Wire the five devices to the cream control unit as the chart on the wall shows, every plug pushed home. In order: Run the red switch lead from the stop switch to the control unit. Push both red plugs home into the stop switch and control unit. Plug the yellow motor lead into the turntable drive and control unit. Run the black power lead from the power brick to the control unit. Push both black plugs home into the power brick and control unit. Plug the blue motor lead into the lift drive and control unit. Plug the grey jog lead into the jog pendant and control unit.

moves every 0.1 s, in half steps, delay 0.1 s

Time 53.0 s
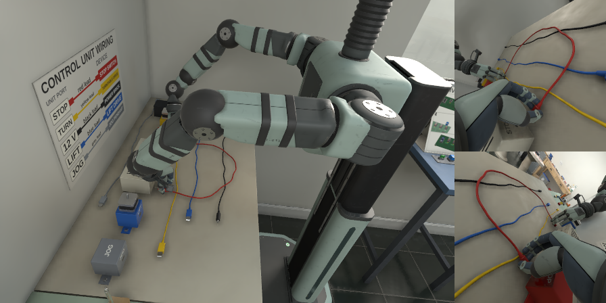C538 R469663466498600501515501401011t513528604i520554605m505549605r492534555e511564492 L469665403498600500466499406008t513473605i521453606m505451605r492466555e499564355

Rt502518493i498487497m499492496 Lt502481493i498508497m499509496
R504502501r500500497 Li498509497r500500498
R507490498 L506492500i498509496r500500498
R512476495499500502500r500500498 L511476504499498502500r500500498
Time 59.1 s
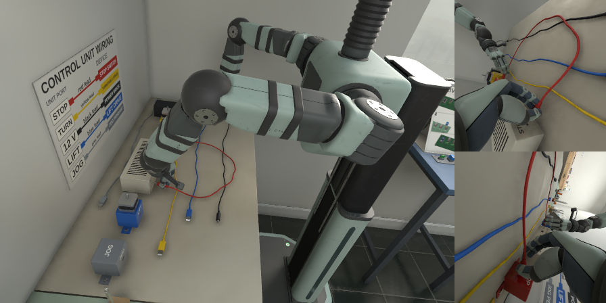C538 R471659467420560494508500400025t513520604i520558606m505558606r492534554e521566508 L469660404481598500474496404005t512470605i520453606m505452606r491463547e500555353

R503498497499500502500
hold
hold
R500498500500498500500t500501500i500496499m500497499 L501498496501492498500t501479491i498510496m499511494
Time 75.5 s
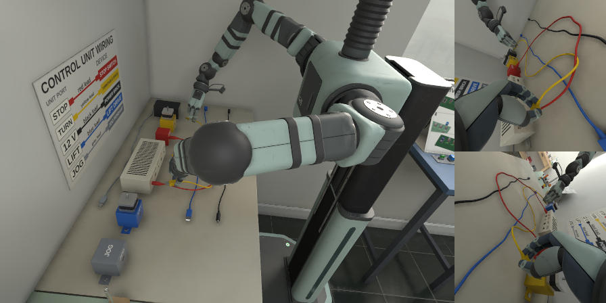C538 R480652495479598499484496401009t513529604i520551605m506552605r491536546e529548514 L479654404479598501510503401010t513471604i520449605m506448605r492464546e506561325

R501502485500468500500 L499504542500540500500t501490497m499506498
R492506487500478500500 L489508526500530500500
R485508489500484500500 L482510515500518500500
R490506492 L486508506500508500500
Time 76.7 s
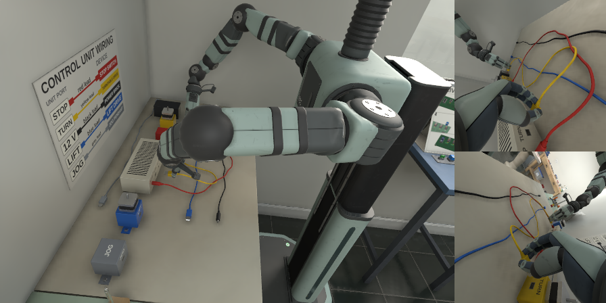C538 R478654491481598494509495400009t513529604i520551605m506552605r491536546e523554510 L476656414481598507481504402010t513471604i519450604m505448605r492464546e501562338

R482512503504490499500 L484512497501510504500e496516511
R473516504505488497500 L476514496500510506500e496520511
R476512503503492499500 L475510498499508504500
R485506501 L484504499499504502500
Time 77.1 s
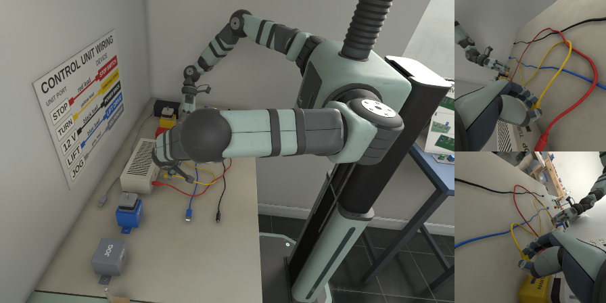C538 R473657492482598495515498401009t513529604i520551605m506552605r491536546e521560508 L471659413478597508475503403010t513471604i519450605m505448605r492464546e501565340

R494500500
hold
R503496497
hold
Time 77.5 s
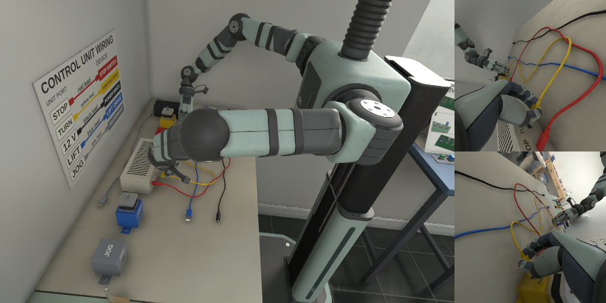C538 R472657493482598495515498401009t513529604i520551605m506552605r491536546e521561508 L471659414478597508474502403010t513471604i519450604m505448605r492464546e501565341

L501500498
hold
R501498496501500498500 L501500498
R497498495 L496498499499500502500t500490497i500504499
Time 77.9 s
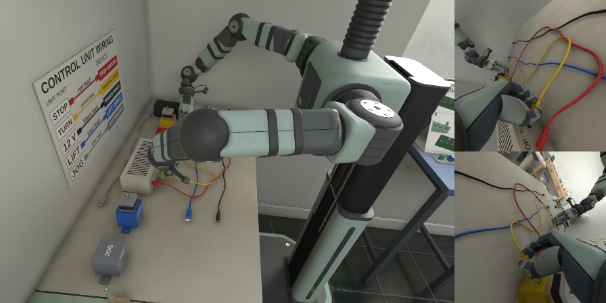C538 R472657493482598495515498401009t513529604i520551605m506552605r491536546e521561508 L471659413478597508474502403010t513471604i519450605m505448605r492464546e501566341

R494498494501500498500 L494498500
R493498496 L494500500
R494496498 L494500498
R496496501 L492498498
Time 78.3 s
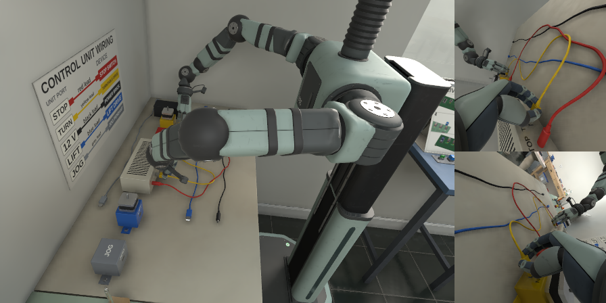C538 R470657492483598495515498401009t513529604i520551605m506552605r491536546e520563507 L469659414477597508474502403010t513471604i520449605m505448605r492464546e500566342

R496496501 L492496498
R494498500 L493498496
R492498499t500511496i499495498m499493497 L491498495t500488496i499506498m500507497
Rt501513496i499494498m499492497 Lt500486495m500508496
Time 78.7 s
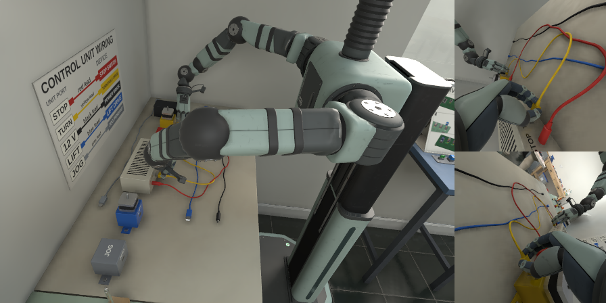C538 R469657492484599495515497401009t514530603i520551605m506553605r491536546e520564507 L468659413478597508474502403009t513471604i520449605m505448605r492464546e500566342

Rt501514495i499493498m499491497 L492498498t500485494i498507498m500509496
Rt501515494i499492497
Rm500490496
Li499508497
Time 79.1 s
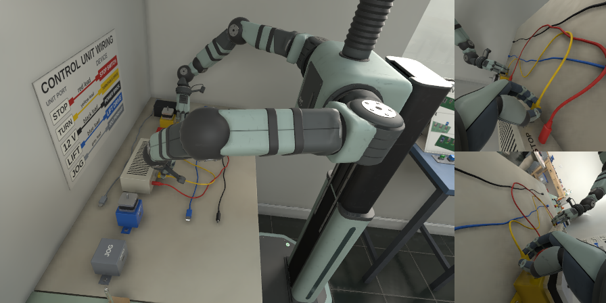C538 R469657493484599495515497401008t514531603i520551605m505553605r491536546e520565507 L468659413478597508474502404009t513470603i519449605m506447605r492464546e500566342

hold
R494498498 L490498497
R490498499 L485498495
R483498501 L481496494
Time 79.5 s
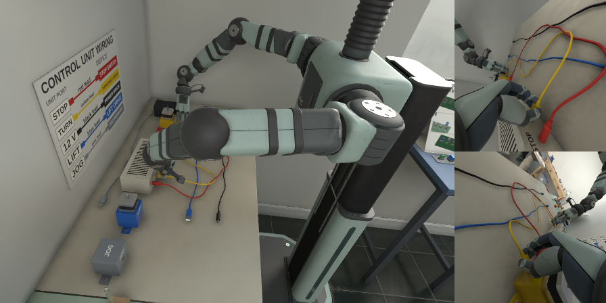C538 R469657492484599495515497401008t515531603i520551605m506553605r491536546e520565507 L467659413478597508474502404009t513470603i520449605m506447605r492464546e500566343

R479496501 L478496495
R479496501 L473496493
R474496502 L469496492
R469496505 L463498490
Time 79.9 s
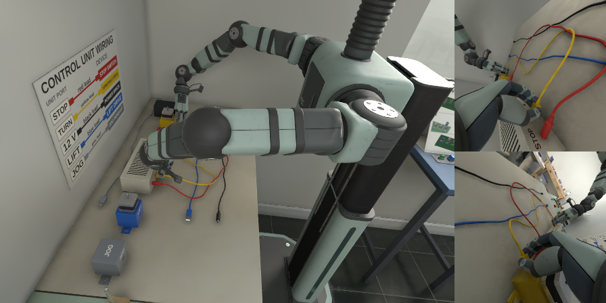C538 R467657493485599494516497401008t516531603i521552605m506553605r491536546e520568507 L466659413479597508473502404009t514469603i521448605m506446605r492464546e500567344

R467496506 L459498491t500487495
R465496505503502505500 L459498491
L463498490
hold
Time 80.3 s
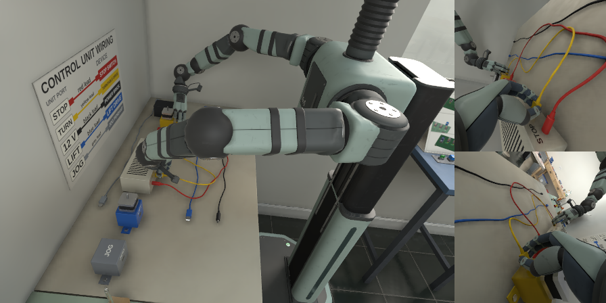C538 R466657493486599495516497401009t517534602i523556606m507556606r491536546e520571506 L464658413479597509472503404009t516467603i522446606m506444606r492464546e500568345

L468498490
hold
hold
R467498504 L462498488
R464498507 L456498486
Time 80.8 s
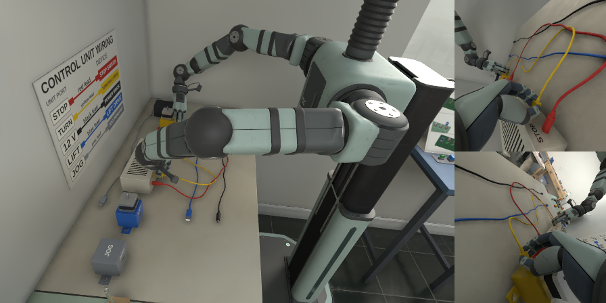C538 R466657493486599495516497401008t518535602i523556606m507556606r491536546e519571506 L464658413479597509472503404009t516466602i522445606m507444606r492464546e500568345

R461498509 L451498484
R464496507 L447498483
L448498485
R463496505t497509496 Lt498494497
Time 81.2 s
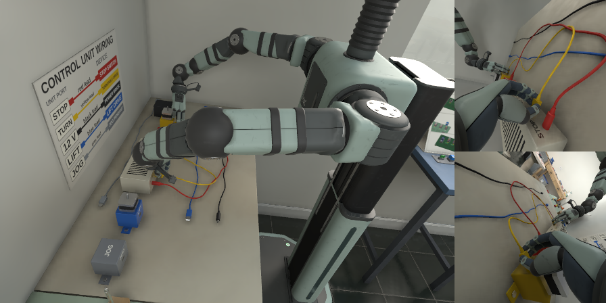C538 R465657494485599494517497401009t517536602i524557606m507557607r491536547e519574506 L463658412480598509471503404009t516462601i525440606m507441607r492464546e500569346

hold
hold
R477496499t498507497i496489497m498489496 L468500490t499497499i493517496m498516494
R489496494t499502499i498496499m499496499 L479500493t499502501i494514497m498513496r500501502
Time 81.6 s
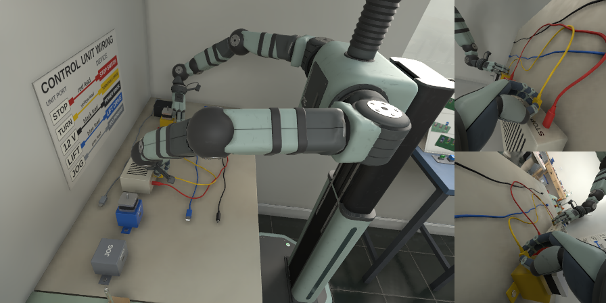C538 R465657494485599494517497402009t517536602i524557606m507558607r491536547e519574505 L463658412480598509471503404007t515460600i526440607m507440607r492464546e500569346

R496496494t501500500i500501500m500501500 L483500493t498511503i494507498m498506497r500502505
R498494493t500500499 L486496491t498517504i495502499m499501498
R500482494t500500499i500502500m501501500 L488484492t498518504i495501499r500501505
R506472494500502500500t499500500i500502500m500501500 L494472494501494504500t499511502i495503499r500500505
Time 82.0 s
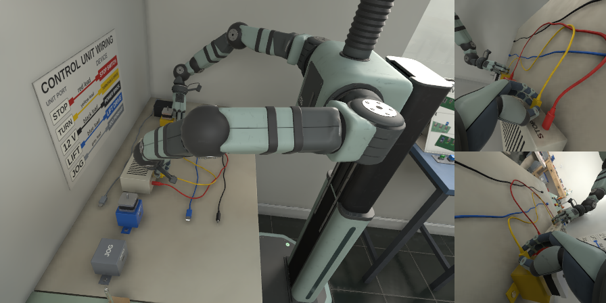C538 R465657494484599495516498401012t518534602i524558606m507559607r491536546e519568506 L463658412479597508472502404016t513469603i525440606m505440606r492466550e500567344

R530470499500508500500t500498500i500503500m500503500 L515466492501488504500i494505498m500505498r500500504e508476469
R558472508498516499500 L540470488501482503500t500501500i494508498
R582472518498524499500t498493501i498500499m500501499r500499503 L571478481503480499500i499502500m500501500
R588474528499532497500t497492502i497498500m499498499r501498505 L579478475503476497500i501500501
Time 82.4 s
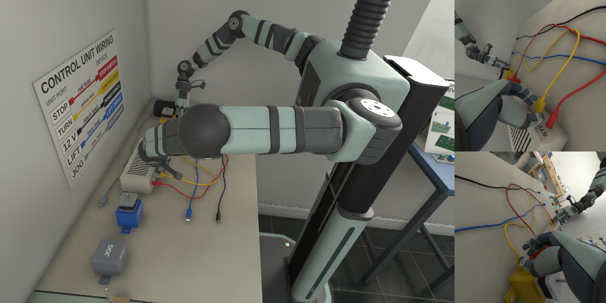C538 R472651495484599496508497400017t517532602i524561606m507561607r491536547e524553510 L468653410477597506481502402024t512480605i519443604m506443605r492466555e502560335

R569482533497544495500t496492502i497497500r501498506e552456540 L564484472502464494500i501499501m500499501
R543492535497554495500t497494502i498498500r500499505e555476543 L538492472502454492500
R524498542497560495500t498496501m499499500r500500504e549488537 L521498475505448491500
R517500545496560492500m500499499e545494531 L514500477505446491500
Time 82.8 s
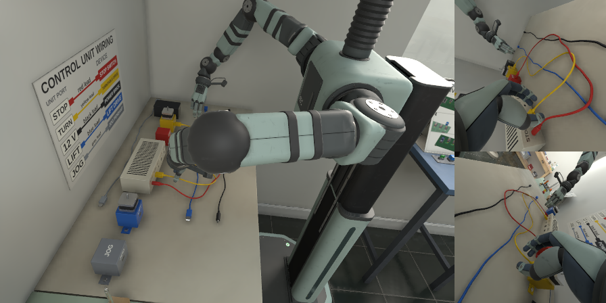C538 R486648503485599500473496404023t514523604i521559606m506559606r492534553e535545519 L480650404480598502510504401024t512479605i520443606m506442606r492466555e506559325

R514502549496560492500i499499500e545498529 L514500475504444493500
R515502551497560495500r500500501 L515500473504446493500
R517500552497560495500 L512502470504446493500
R515500551497560495500 L510502470502446492500
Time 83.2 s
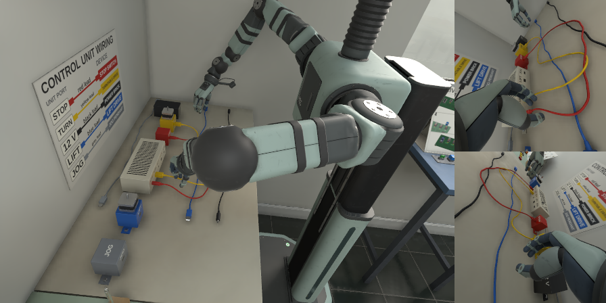C538 R488649513490599502437495422023t513522605i520558606m506558605r492534555e543545524 L482650400485599499545505411024t512479605i520443606m506442606r492466555e508561321

R512502552500560494500 L508502469503446490500
R512502554500560494500 L508502469505444491500e497506503
R512502552497560495500 L508502469504444493500e494506511
R513502550497560495500 L510504468502446492500e491504520
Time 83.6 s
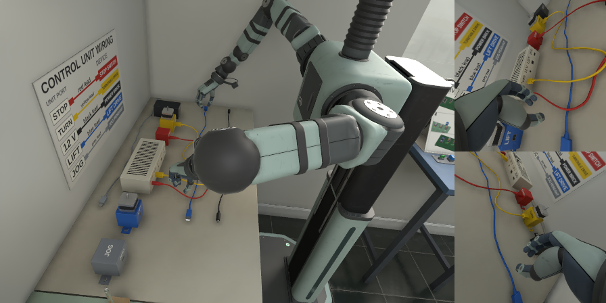C538 R491650527496600503407497463023t513522605i520557606m506558605r492534555e552544528 L484651393493600496580503440024t512479605i520443606m506442606r492466555e507562321

R514502549497556495500 L509502471502450492500e486500529
R513500544499550496500 L508500475504456495500
R511500537499542496500 L507500479504462495500
R508498528499532496500 L506500483501470496500
